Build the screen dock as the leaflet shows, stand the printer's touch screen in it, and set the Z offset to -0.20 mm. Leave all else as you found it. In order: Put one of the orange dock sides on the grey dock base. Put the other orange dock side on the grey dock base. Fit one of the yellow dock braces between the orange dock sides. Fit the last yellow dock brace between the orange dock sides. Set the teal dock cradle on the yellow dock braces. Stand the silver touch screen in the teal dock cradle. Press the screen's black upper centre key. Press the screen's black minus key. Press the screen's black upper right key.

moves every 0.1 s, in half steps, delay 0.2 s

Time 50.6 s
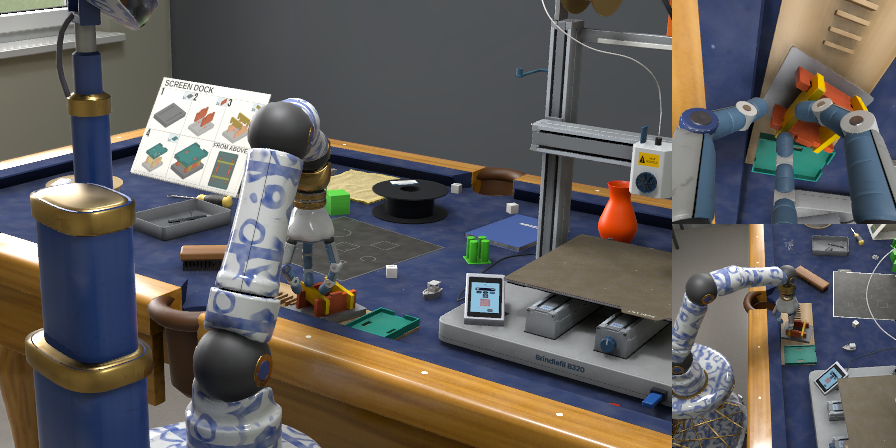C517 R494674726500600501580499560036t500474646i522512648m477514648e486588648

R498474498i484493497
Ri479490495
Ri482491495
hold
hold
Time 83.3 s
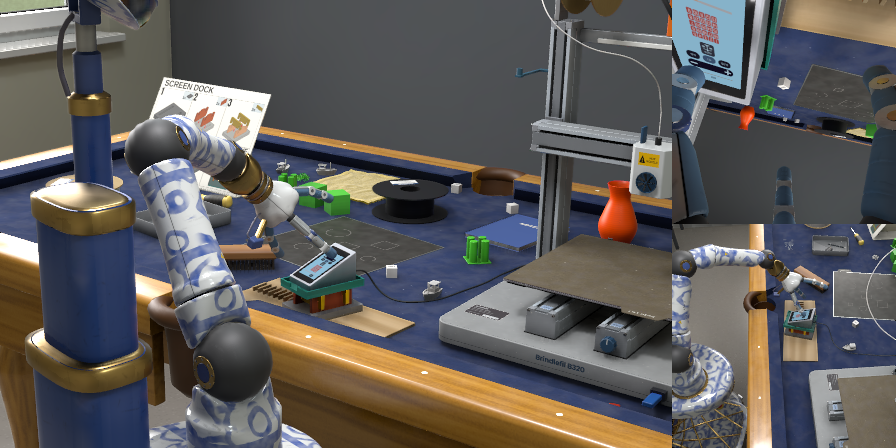C517 R494661758560567543455484588142t500418646i571541647m429541647e439596655

hold
R500494498
R501486496t500501501
R501490496
R500504500
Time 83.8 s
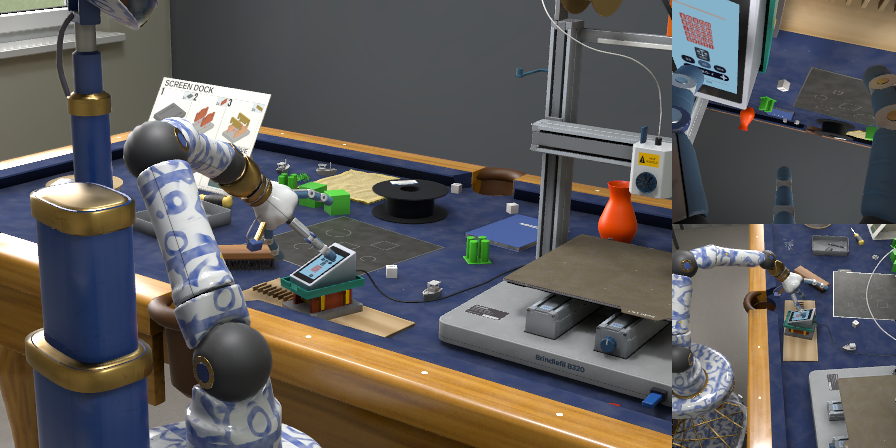C517 R494662758561567542455485588142t500418646i571541647m429541647e439597656

R501512504
R501510504
R500506502
R500504502t500501500
R500494498
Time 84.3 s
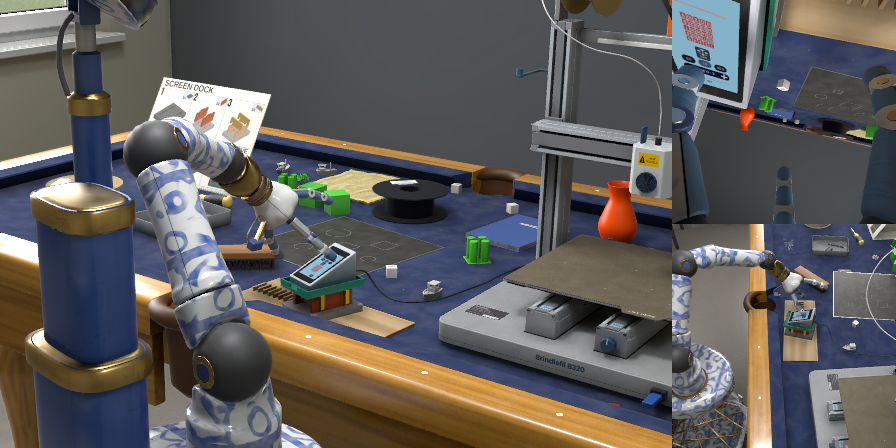C517 R494662758561567543455485588142t500417647i571541647m429541647e439597656

R501486494
R496490491
R489500492
R490508498
R496510501
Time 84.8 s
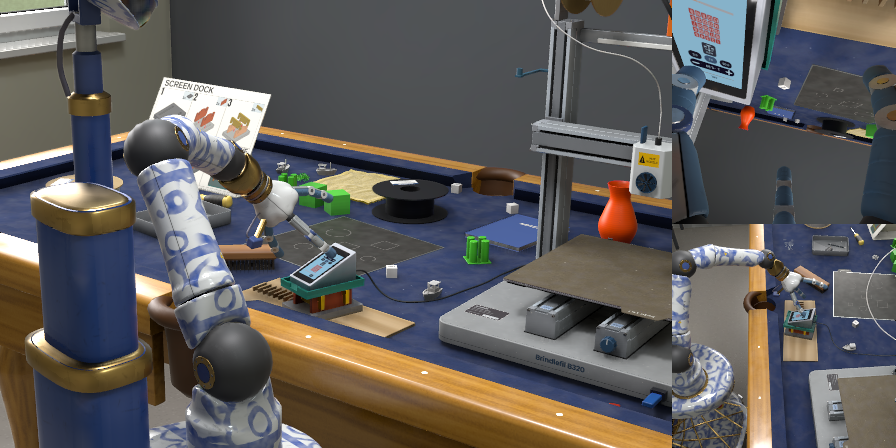C517 R494660757560567543455484588142t500418647i571541647m429541647e439596654

R499512504
R501510504
R502506502
R502504500
R501494496
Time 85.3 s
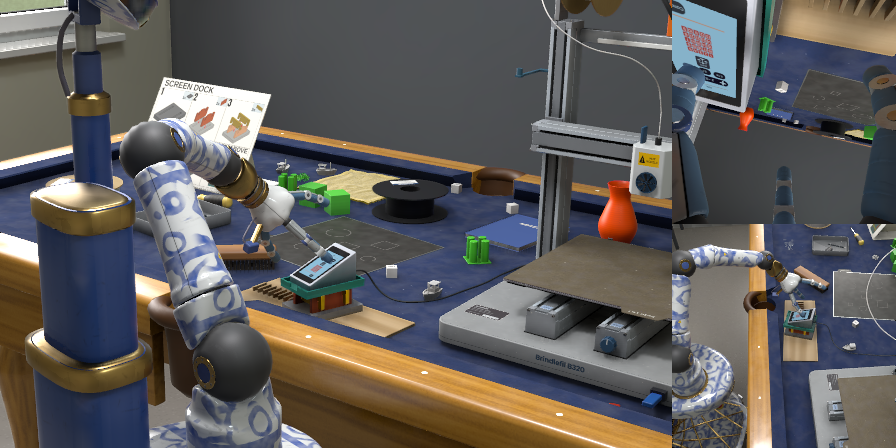C517 R492663757561567543455485588142t500418646i571541647m429541647e437597655

R501486496
R498478498
R493478503
R491480504
R493484507
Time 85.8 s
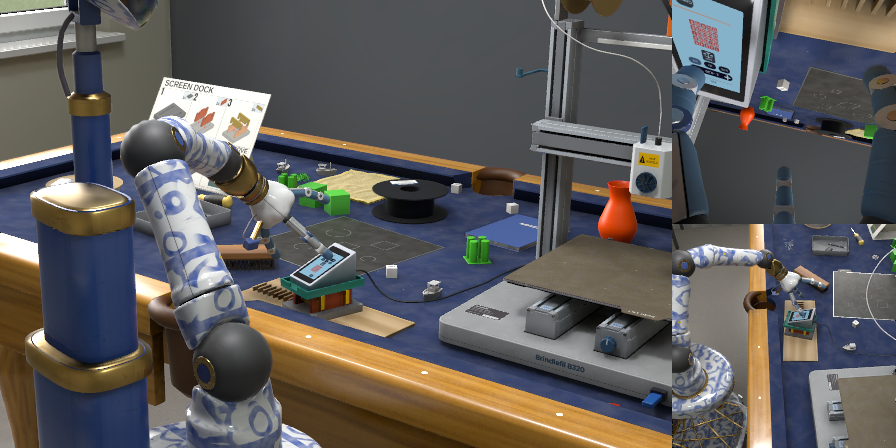C517 R492660757561567543455484588142t500418647i571541647m429541647e438596654

R495490503e508496501
hold
hold
hold
R493486495502502500500
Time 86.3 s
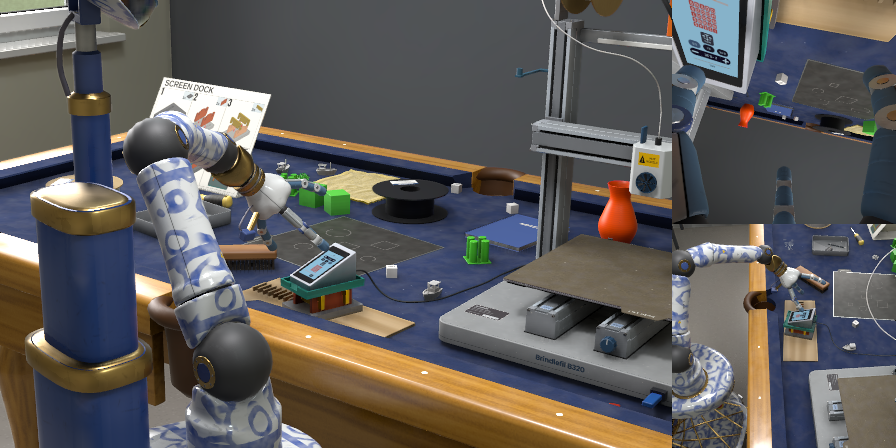C517 R491657758561567543455484588142t500418647i571541647m429541647e439595654

R484468489504504503500
R475450481505506505500
R470438478507508505500
R468436478507510503500
R471440480507510503500
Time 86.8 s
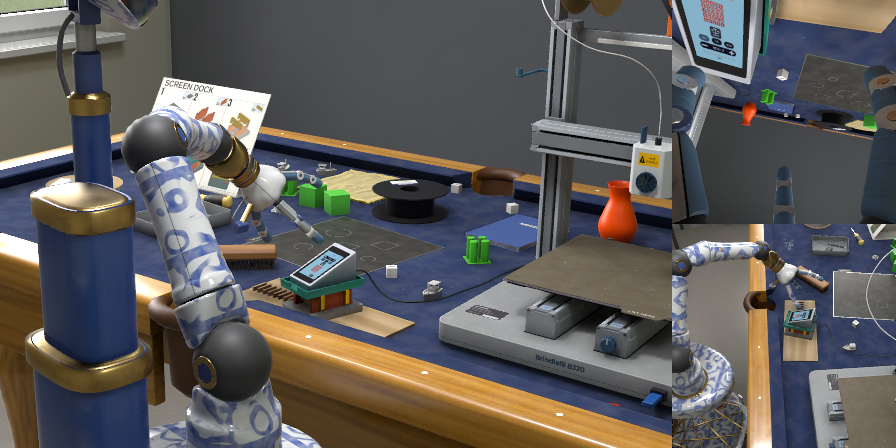C517 R488651756560567543458481589142t500418647i571541647m429541647e439593650

R479454484506506503500
R486468489504504503500
R493484495
hold
hold
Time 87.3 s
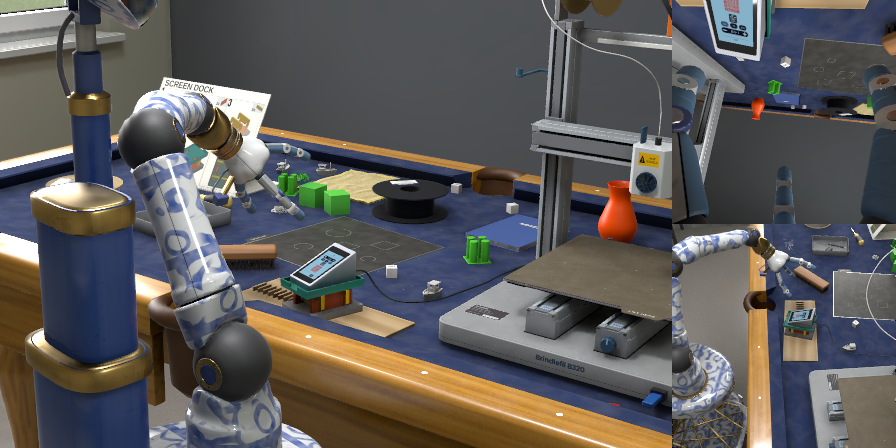C517 R481638751560567543464475590142t500418647i571541647m429541647e439590643

hold
hold
hold
hold
hold
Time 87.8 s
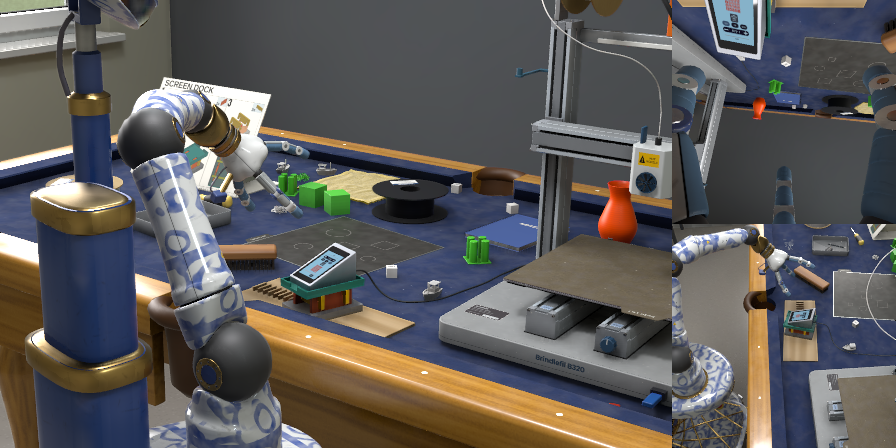C517 R481637751561567543464475590142t500418647i571541647m429541647e439590643

hold
hold
hold
hold
hold
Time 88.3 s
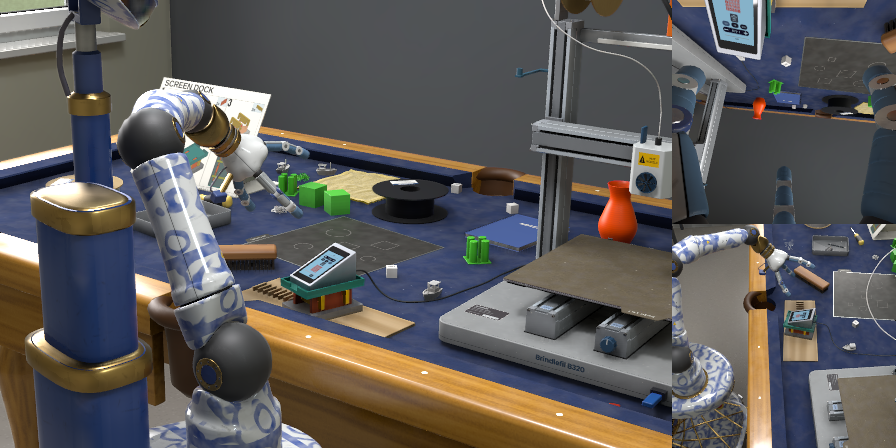C517 R481637751561567543464475590142t500418647i571541647m429541647e439590643

done
